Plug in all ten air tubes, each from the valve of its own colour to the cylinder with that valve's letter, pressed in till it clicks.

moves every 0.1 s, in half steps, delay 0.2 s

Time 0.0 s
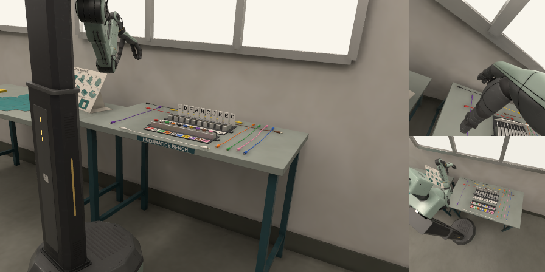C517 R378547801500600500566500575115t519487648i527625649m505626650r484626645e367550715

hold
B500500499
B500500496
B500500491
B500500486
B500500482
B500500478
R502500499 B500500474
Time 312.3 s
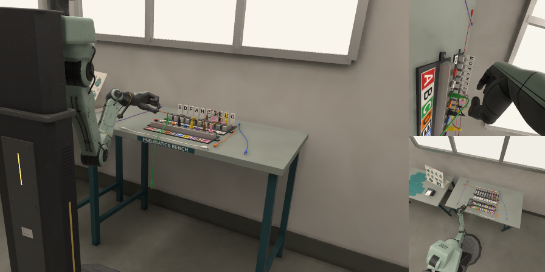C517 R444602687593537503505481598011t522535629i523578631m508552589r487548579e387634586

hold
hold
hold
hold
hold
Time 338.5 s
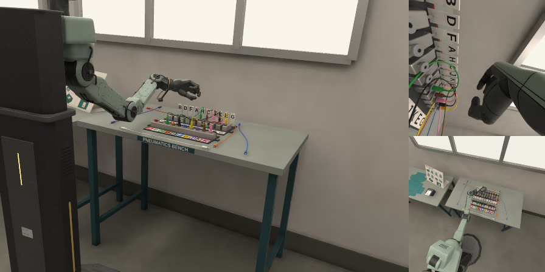C517 R498589716586537464544481588011t522535628i523578631m508552590r487549579e411594630

R500490500e500492500
R500478500e499478498
R500462500e499464498
R499452498e500458500
R499450498e500458500
R500458500e500460500
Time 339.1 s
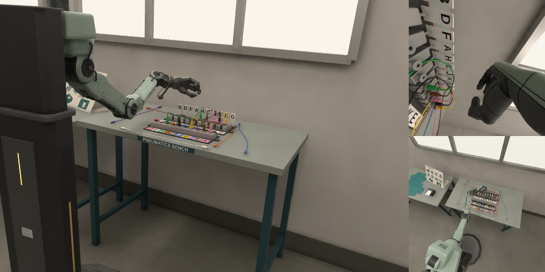C517 R498582716586536464544481588011t522535628i523578631m508552590r487549579e411587630

R500462500e500462500
R500464500e500464500
R500466500e499464498
R500468500e499464498
R500474500e499466496
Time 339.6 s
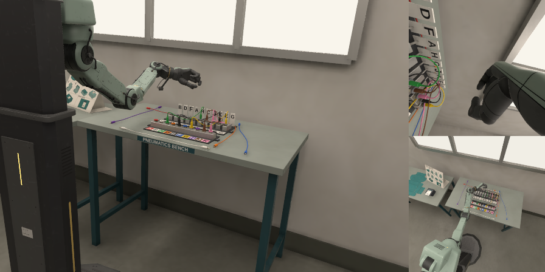C517 R497570716586536464544481587011t522535628i523578631m508552590r487549579e411576631

R500488500e499480498
hold
hold
hold
hold
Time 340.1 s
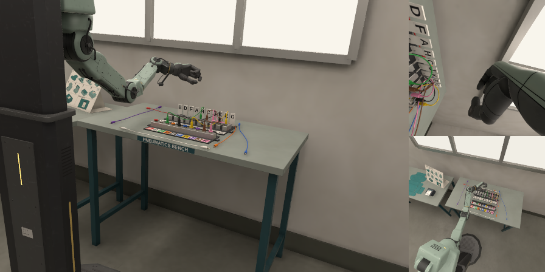C517 R497567716586536464545481587011t522535628i523578631m508552590r487549579e411572630

R482504498497494509500
R459512496491486518500
R443516498486478526500
R433520497485474535500
R423524497484472537500
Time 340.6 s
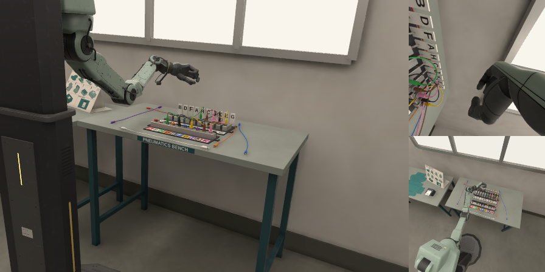C517 R490569716584545470537492593011t522535628i523578631m508552590r487549579e409575628

R414530498483468538500
R402536499483468538500
R395538499481468537500
R387540497481468537500
R382542498483468538500
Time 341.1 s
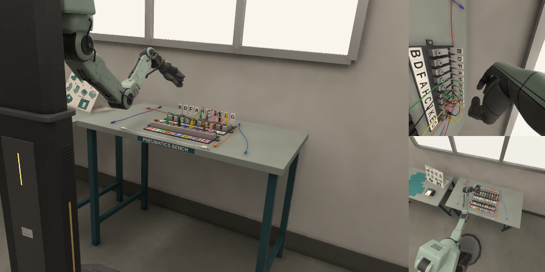C517 R464579716571568485506515599011t522535628i523578631m508552590r487549579e406579626

R384544497483470536500
R384544497485470535500
R382544498485470535500
R382544498485470535500
R383546495483468536500
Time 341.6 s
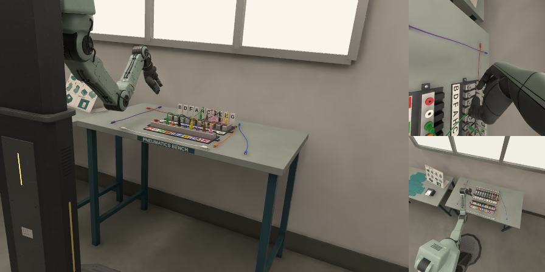C517 R434591716552585492473526593011t522535628i523578631m508552590r487549579e401581626

R386546495483468536500
R391548496484466537500
R397550495484466537500
R409552494483466538500
R423554497485466539500
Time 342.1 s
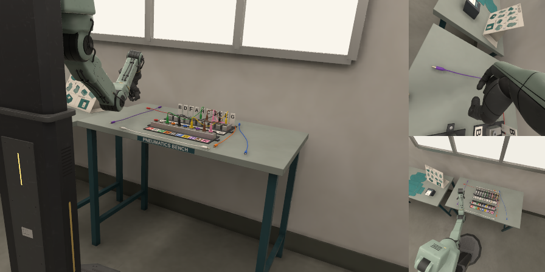C517 R401604715526596491437524574011t522535628i523578631m508552590r487549579e397581626

R446554498489470537500
R464554498488474532500
R479550497490478528500
R493542500493484522500
R500532500496490515500
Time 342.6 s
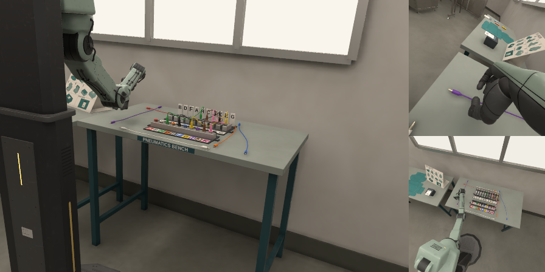C517 R383619713498598481413508549011t522535628i523578631m508552590r487549579e399575631

R503518501498496508500
R503508501501498504500
hold
hold
hold
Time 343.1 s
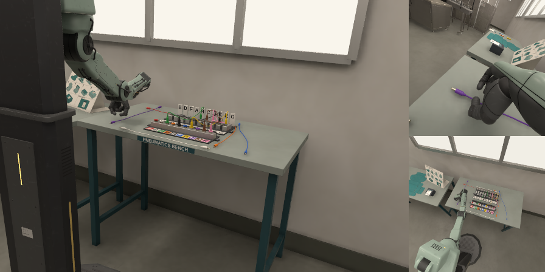C517 R382625713490597478409500542011t522535628i523578631m508552590r487549579e402571633

R492510484
R485520467
R483524461499500498500
R485522464t500501501
R488524475
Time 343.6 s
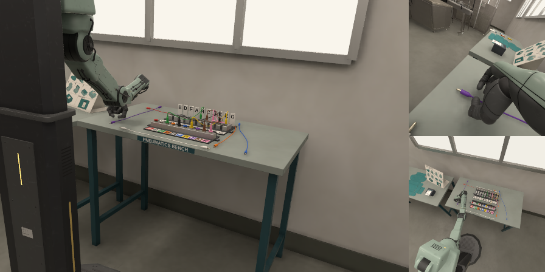C517 R380628708490597479409500542011t522535628i523578631m508552590r487549579e400579627

R493524486t500501500
R497518495
R499512498t500501500i500498500
R500506500t500504500i501495500
hold
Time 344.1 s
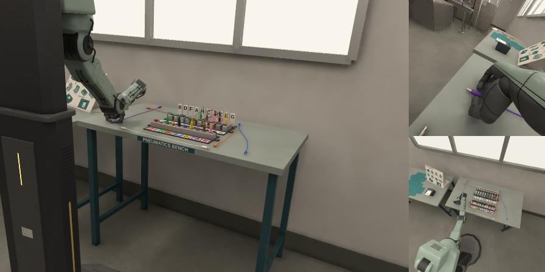C517 R378633704490597478409500542009t522536628i523577630m508552590r487549579e398584624

Ri501495500
Ri500495500
Rt499501500i500495500
Rt499501500i500495500
Rt500499500i500500501
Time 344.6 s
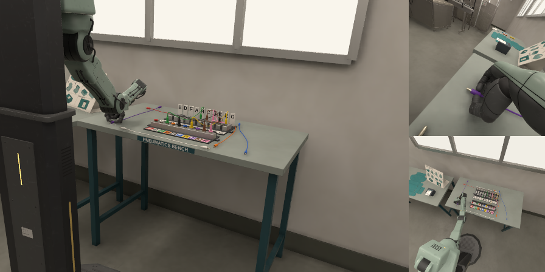C517 R378633704490597478409500542002t523540628i524569630m508552590r487549579e398584624

Rt501505498i501495497m500500498r500500499
Rt501512495i502489494m500499496r500500496
R502502499t502517492i503485491
R500496500m500500496r500500496
R500488500t502515493m500500496r500500497
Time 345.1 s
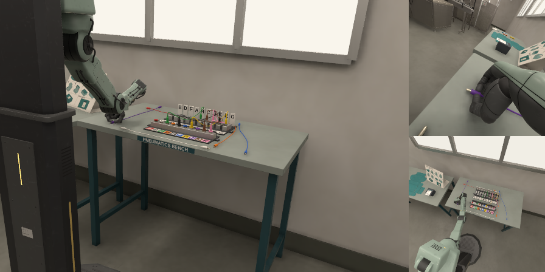C517 R378633704490597478409501542000t522542627i526566629m508552586r487549576e398584624

R500476500t502511495i501490495m500500496r500500497
R500466500t501507497i500493497m500500496r500501497
R500456500501502497500m500500496r500501497
R498448501501504494500m500500496r500501497
R497442502506510484500t502508496m500500496r500501497
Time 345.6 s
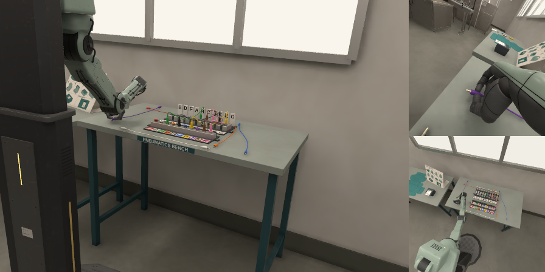C517 R378626704491597479410501543000t522542628i525567630m508552580r487550571e398584624

R497440502510516472500t502511495i501490495m500501497r500501497
R495440503512520465500t503513494i502488494
R495438506515524461500t503515493i503487493m500502499r500501499
R495436506515526461500t503516491i503485491
R495434506516526460500t502516491i501484490
